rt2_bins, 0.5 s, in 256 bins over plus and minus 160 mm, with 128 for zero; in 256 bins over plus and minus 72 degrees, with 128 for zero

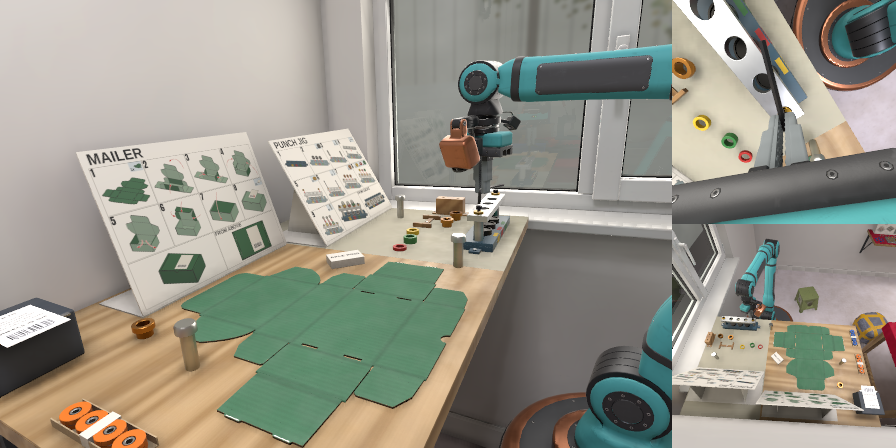R 366 -72 141, -1 -3 -100, -91 43 0, 5. Camera 228 881 331, 46 -85 -27, -89 -46 -7

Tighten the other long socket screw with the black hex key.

0 129 128 125 128 128 129 255
